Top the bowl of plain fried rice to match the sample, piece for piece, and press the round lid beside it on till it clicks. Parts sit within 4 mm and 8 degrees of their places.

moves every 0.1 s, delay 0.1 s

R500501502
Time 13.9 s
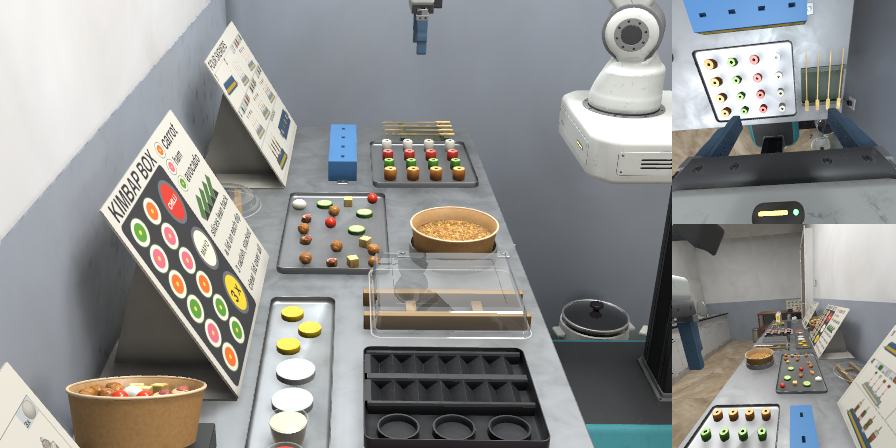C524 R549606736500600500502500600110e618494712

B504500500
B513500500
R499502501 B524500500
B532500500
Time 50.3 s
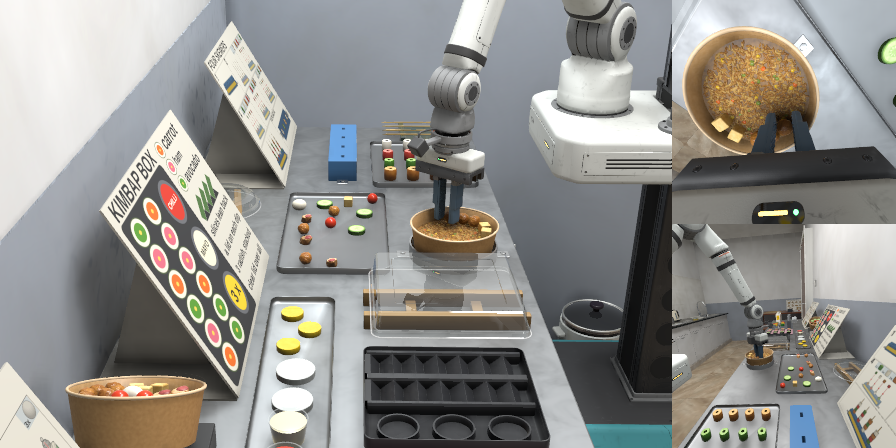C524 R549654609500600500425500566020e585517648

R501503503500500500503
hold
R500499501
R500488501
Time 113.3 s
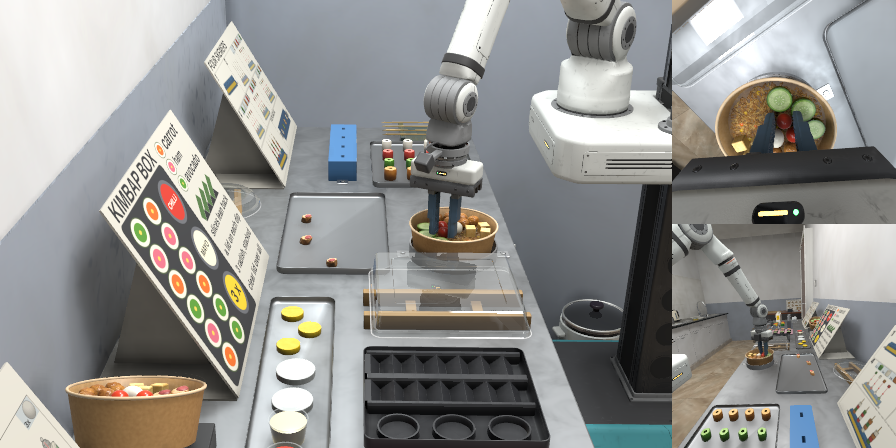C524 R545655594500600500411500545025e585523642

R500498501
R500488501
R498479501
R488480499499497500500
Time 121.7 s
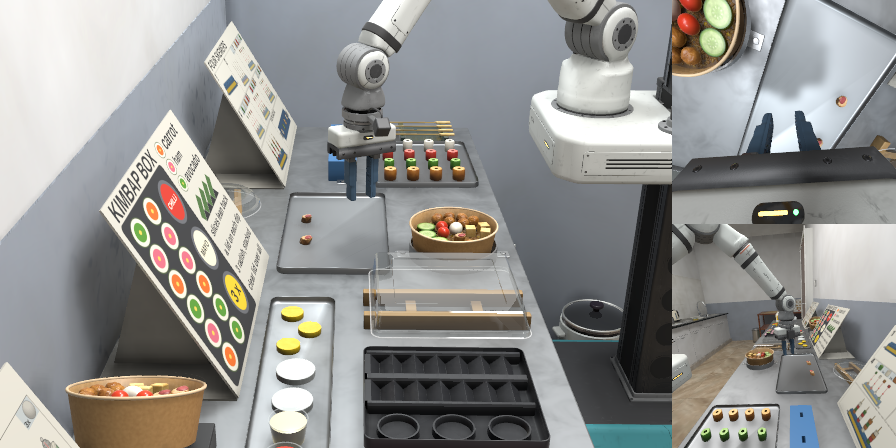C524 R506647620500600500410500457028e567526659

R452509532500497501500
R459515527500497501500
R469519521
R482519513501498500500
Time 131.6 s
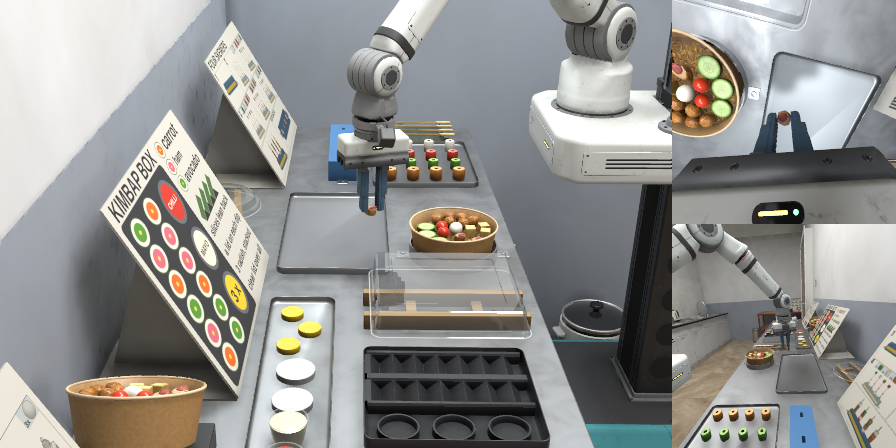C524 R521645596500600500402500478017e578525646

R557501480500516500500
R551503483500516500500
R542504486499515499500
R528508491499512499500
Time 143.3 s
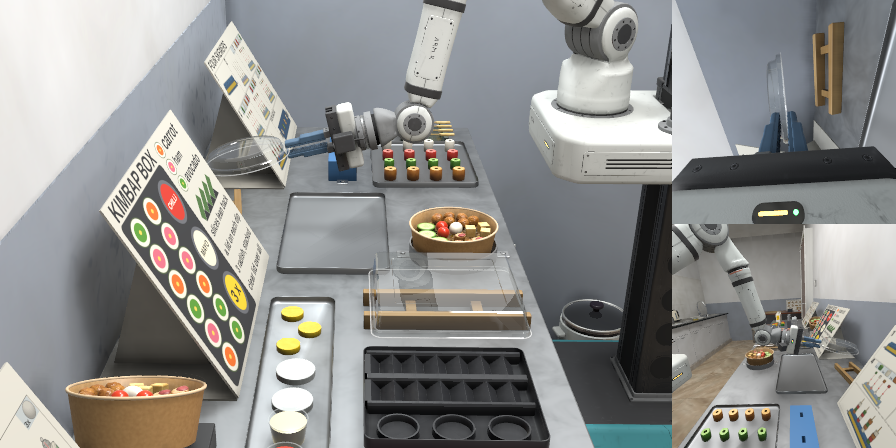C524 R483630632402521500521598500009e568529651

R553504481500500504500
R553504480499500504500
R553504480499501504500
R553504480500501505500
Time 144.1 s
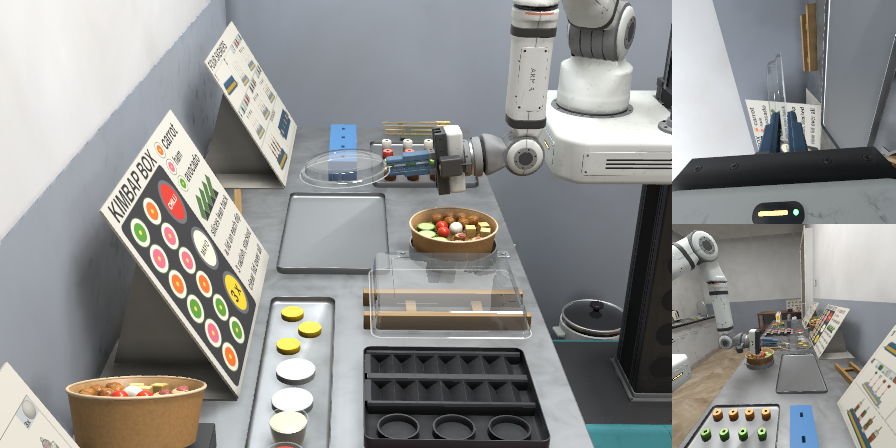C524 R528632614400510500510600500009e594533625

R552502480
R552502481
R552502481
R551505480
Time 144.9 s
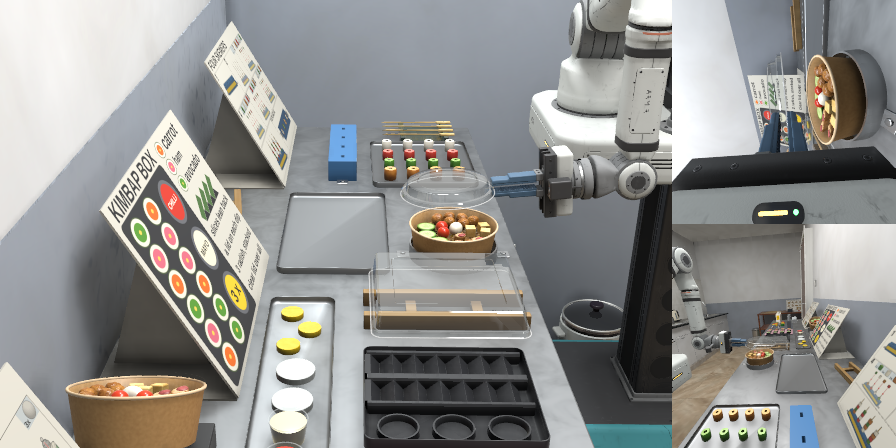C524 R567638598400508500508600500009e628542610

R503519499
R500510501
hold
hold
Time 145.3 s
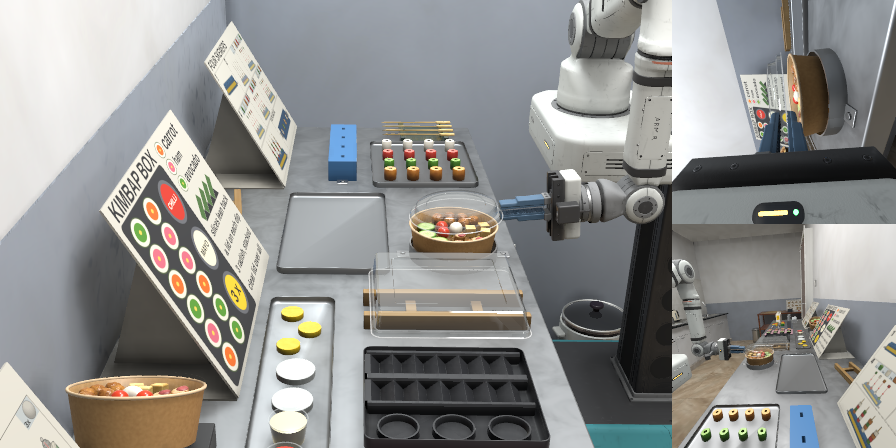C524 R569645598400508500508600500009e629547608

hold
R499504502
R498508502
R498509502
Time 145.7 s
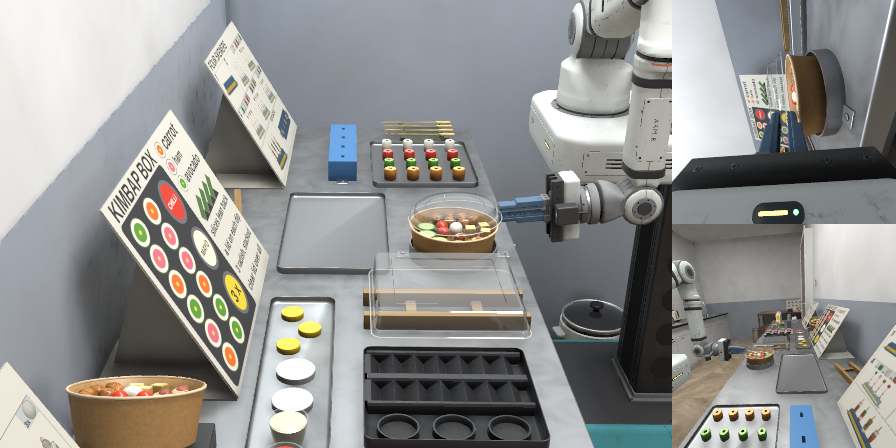C524 R568647598400508500508600500009e628548607

R500508502
R501506502
R501504501
hold
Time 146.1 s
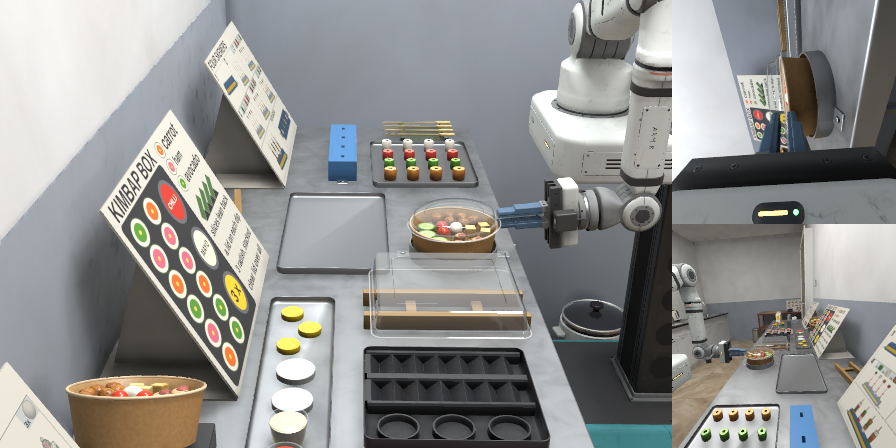C524 R568649598400508500508600500009e628550606

R500502501500500500522
hold
hold
hold
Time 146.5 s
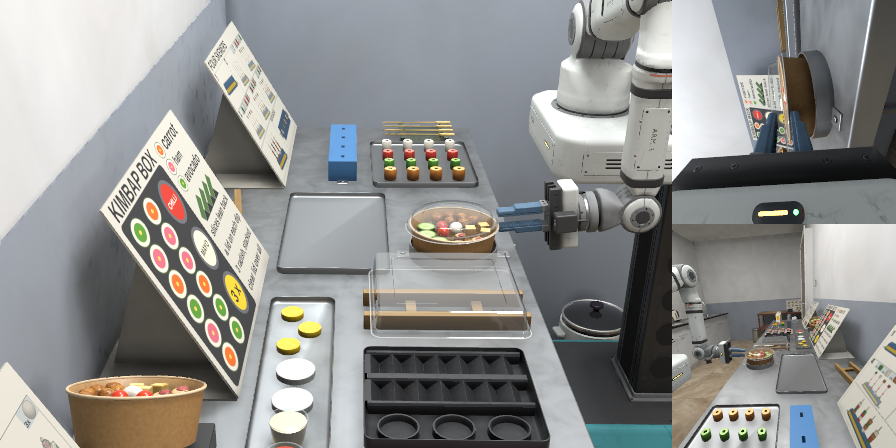C524 R568649598400508500508600500025e628551606

hold
hold
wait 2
R506500502
R511498502
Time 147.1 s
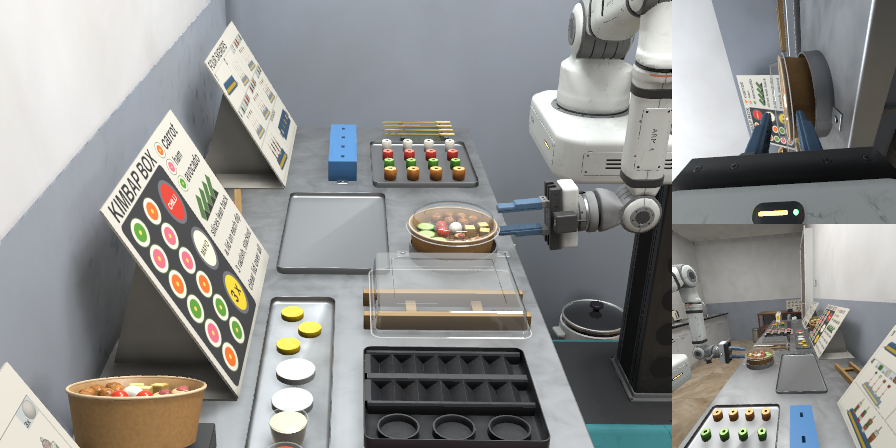C524 R569649598400508500508600500031e629550606

R511486501500500498500
R505474501500500496469
R495477502500500492500
R485488502500500489500
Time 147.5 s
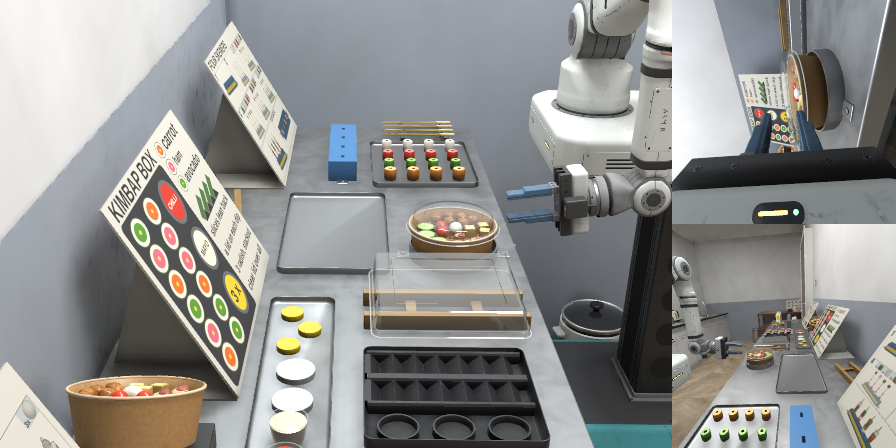C524 R571641598401515500515599500031e631539611

R475493500500500485500
R469494501500500481500
R466496502500500479500
R465499502500500479500
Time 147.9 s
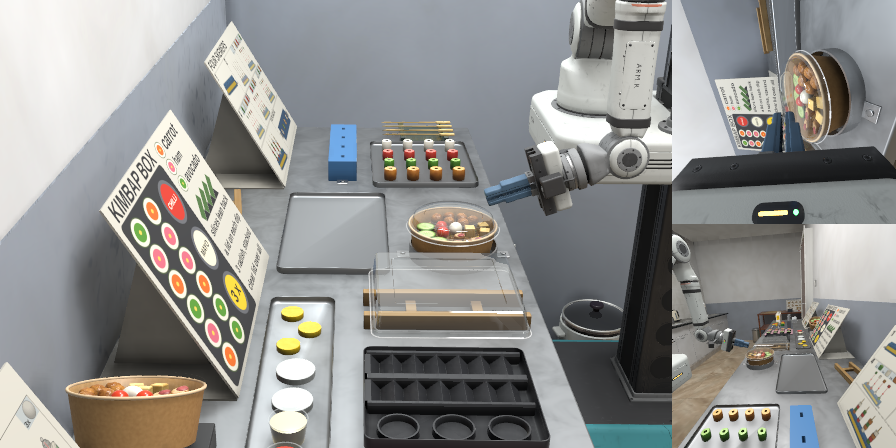C524 R559639598408539501539592500000e619525623

R469506501500500480500
R476511501499500480500
R485513501499500484500
R492511501500500489500
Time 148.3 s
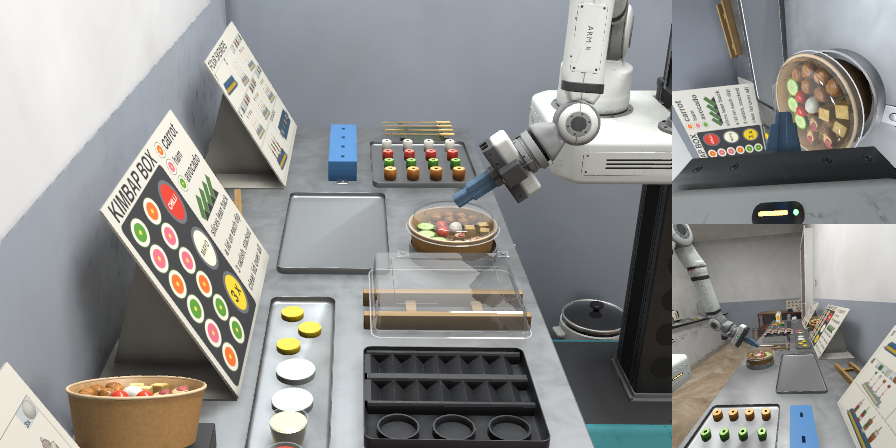C524 R549642598422563501563578499000e608518633

R497509501500500494500
R499507501
R500505502
R500504502
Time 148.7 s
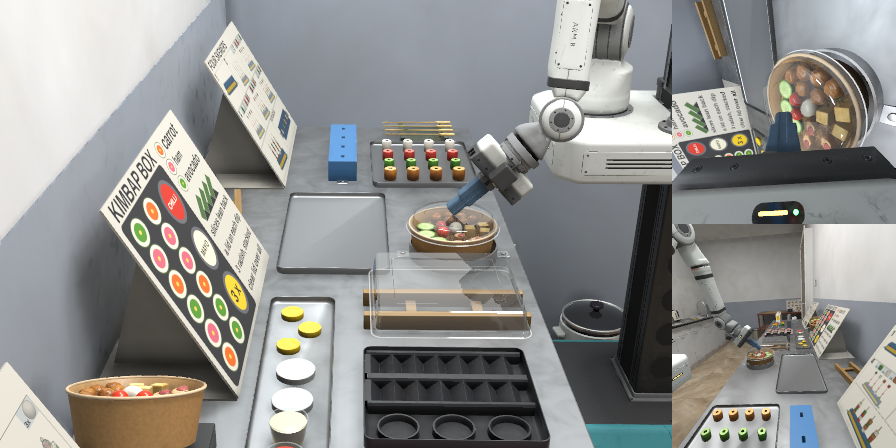C524 R548645598426567501567574499000e606518633

hold
hold
R500505502
R500507502
R500509502
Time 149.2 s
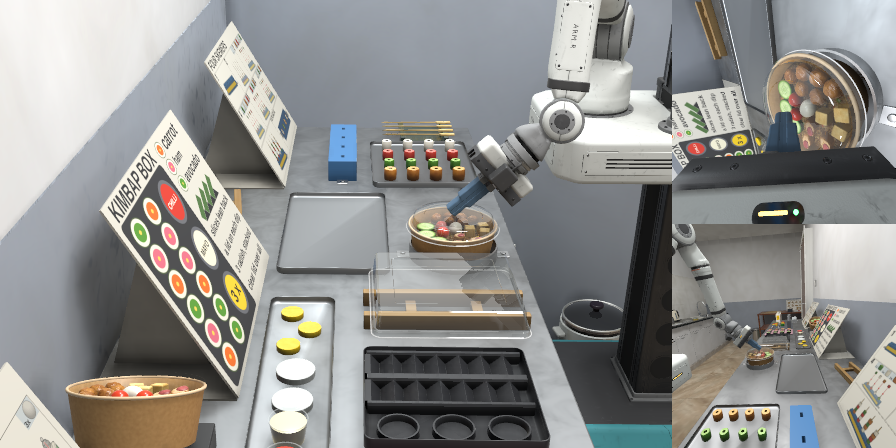C524 R548645598425567500567575499000e606519632

R500510502
hold
hold
R500506502
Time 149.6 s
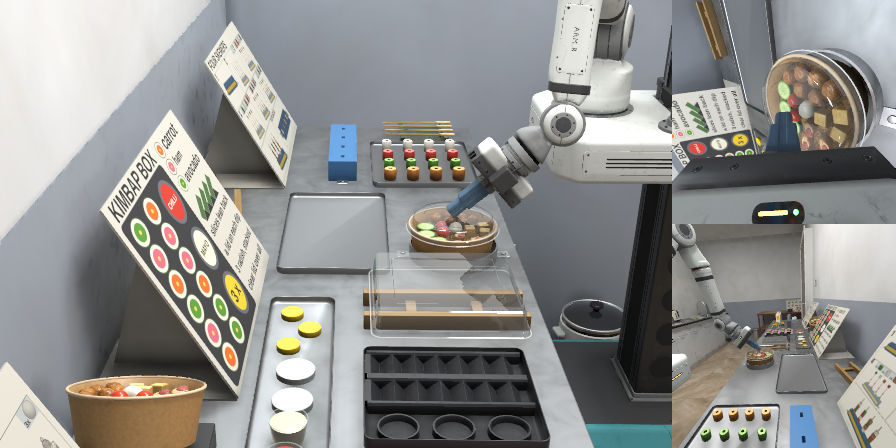C524 R548646598425566500566575499000e606520632

R500504502
R500503502
R500502502
hold
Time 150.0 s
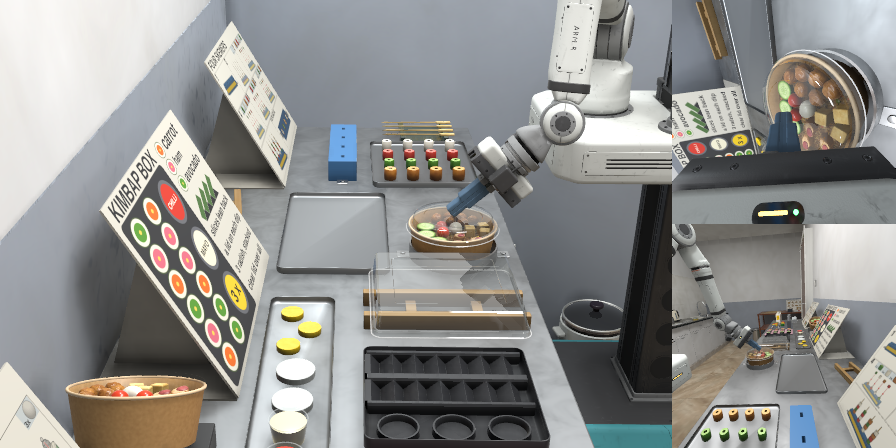C524 R548646598425566501566575499000e606519632

hold
R501494502
R503483502
R507470502
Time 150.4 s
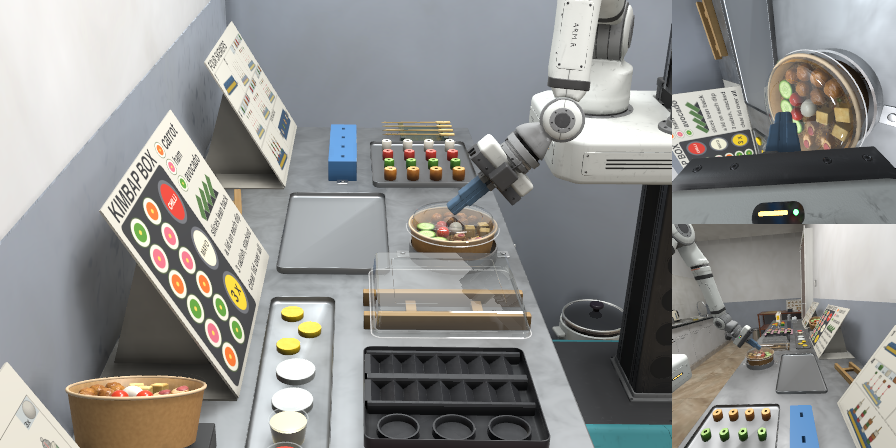C524 R548642598426567501567574499000e607516635

R512461502500500500540
R517458502500500500540
R521461501500500500540
R519470501500500500540
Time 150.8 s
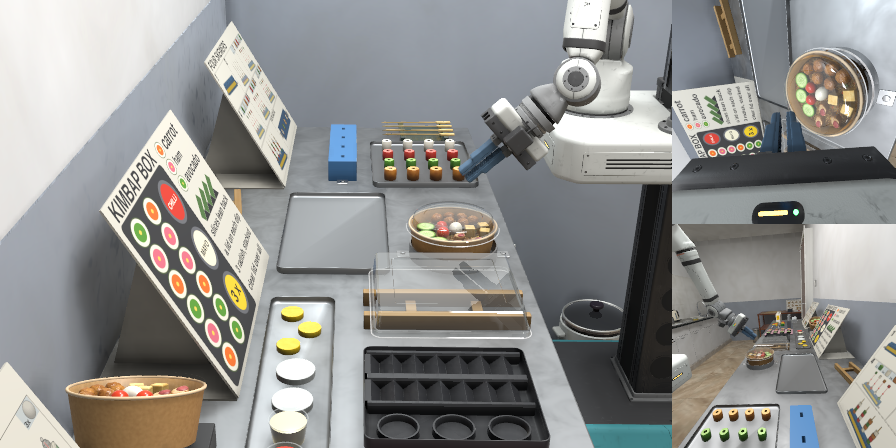C524 R555625598426567500567574499016e616505646

R515480501500500500540
R507491502500500500540
R502498502500500500536
hold
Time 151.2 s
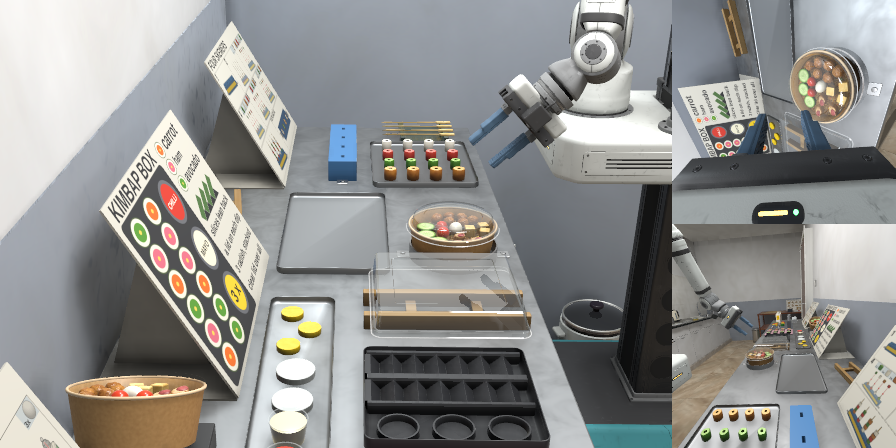C524 R559620598426567500567574500052e619502651

hold
hold
hold
hold
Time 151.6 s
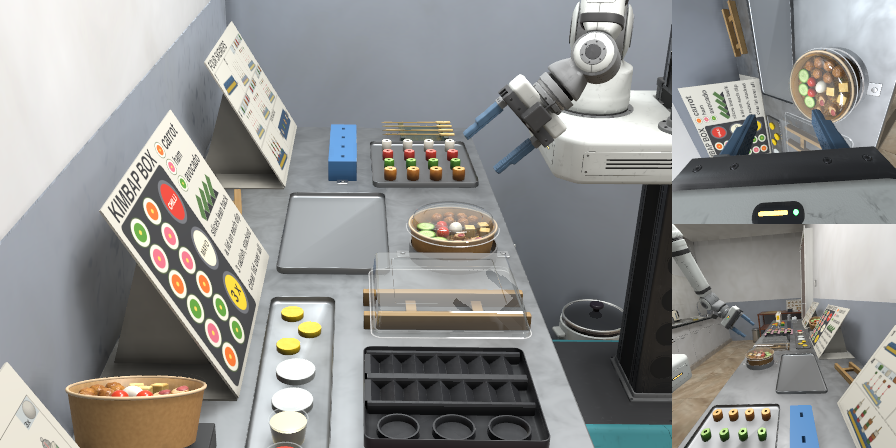C524 R559620598426567500567574500070e619502651

hold
hold
hold
hold
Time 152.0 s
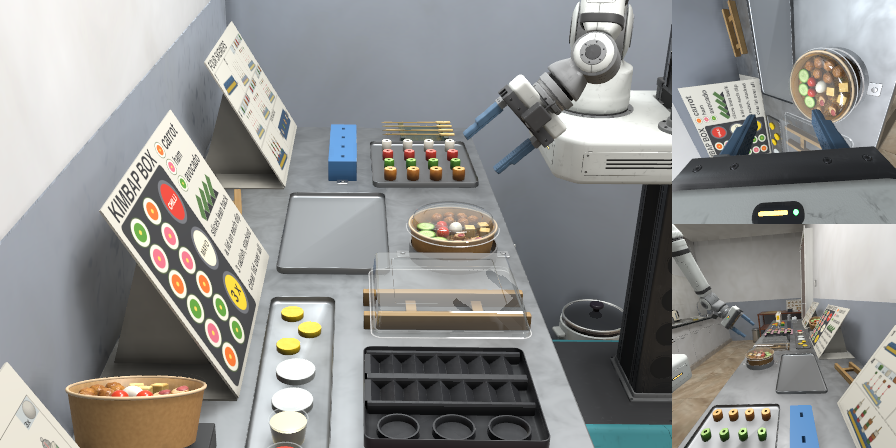C524 R559620598426567500567574500070e619502651

hold
hold
hold
hold
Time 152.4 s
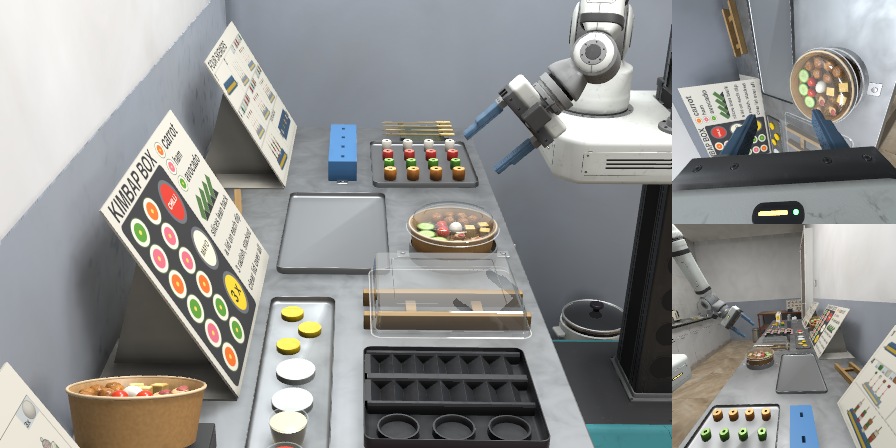C524 R559620598426567500567574500070e619502651

done
